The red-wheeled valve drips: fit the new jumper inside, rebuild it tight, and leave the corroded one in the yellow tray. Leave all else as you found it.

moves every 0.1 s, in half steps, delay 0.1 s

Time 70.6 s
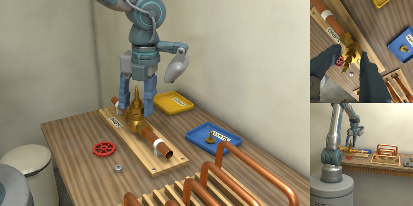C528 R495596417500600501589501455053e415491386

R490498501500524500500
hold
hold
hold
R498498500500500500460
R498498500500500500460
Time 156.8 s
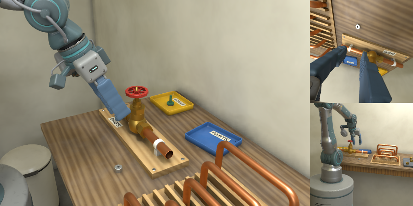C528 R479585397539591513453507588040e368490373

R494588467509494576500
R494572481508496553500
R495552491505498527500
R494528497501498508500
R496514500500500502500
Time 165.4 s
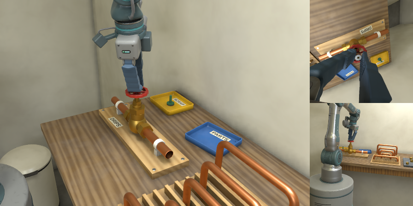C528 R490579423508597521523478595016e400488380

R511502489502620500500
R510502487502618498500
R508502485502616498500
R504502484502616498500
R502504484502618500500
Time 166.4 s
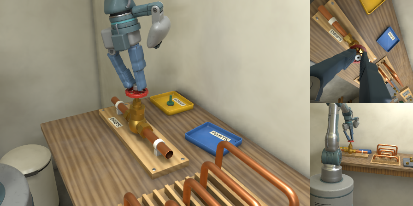C528 R492579420520597491588478458016e399488382

hold
R499502494498500500510
hold
hold
hold
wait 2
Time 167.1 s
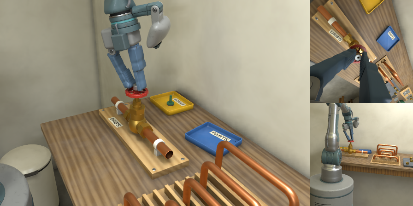C528 R492579420521597491588477458016e399488382

hold
hold
R500496500502490498500
R504492502504472498500
R505490507504442498500
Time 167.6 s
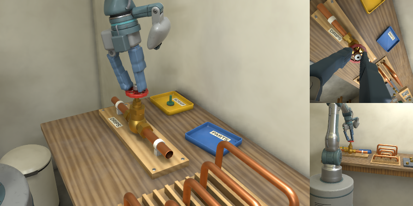C528 R492580419521597492590477462026e399488381

R503492510502412500500
R499496512500392500500
R495498511500384500500
R493498511500382498500
R491498511500382498500
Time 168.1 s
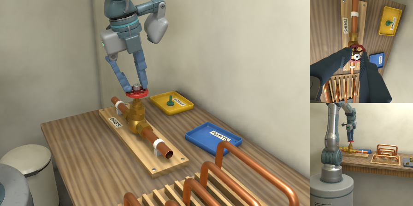C528 R493579422519597511589478540026e396487379

R489498509500382500500
R485498506498380500500
R483500504498376500500
R482498500500372500500
R484498496500370500500
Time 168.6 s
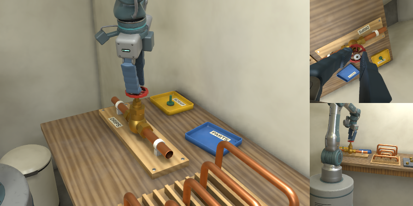C528 R490579424501597522510478597026e401488380

R485498492498370500500
R485498490498372500500
R487500488498372500500
R489498487498372500500
R493498487498372500500
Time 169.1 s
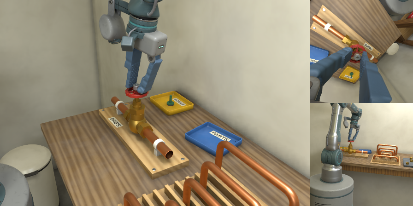C528 R487579422481598510417478551026e412490384

R496498485498372502500
R502498486498372500500
R504498484498372500500
R506498487498372500500
R507498489498372500500
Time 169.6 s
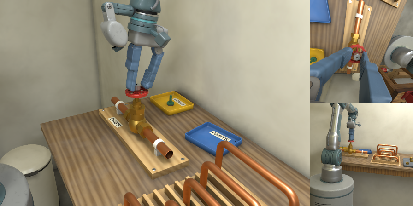C528 R487579418483598486417478448026e415491388

R511498493500372500500
R511498495500376502500
R508500499500398502500
R506504503500426502500
R502502502500460502500
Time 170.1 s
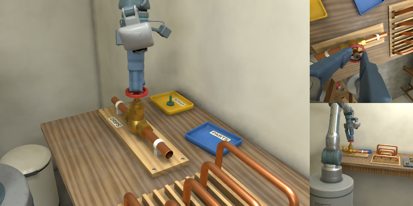C528 R490579417501597478500478403026e409490387

hold
hold
hold
R498498500500500500474
hold
hold
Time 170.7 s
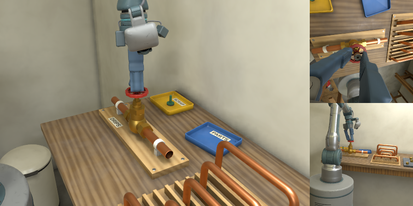C528 R490580418502597478511477403026e409489387

hold
hold
hold
R496498498502522500500
R490498499502568502500
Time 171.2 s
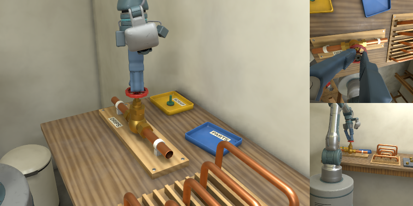C528 R490580418502597478511477403016e409489387

R486498500502608504500
R486498502502624504500
R487498507502626502500
R489498509502626500500
R493498509500626500500
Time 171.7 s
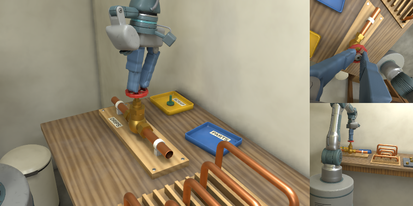C528 R488580419482598487428478434016e415491389

R495498511500626500500
R499498512500626500500
R501498512500626500500
R505498511502626500500
R507498509502626500500
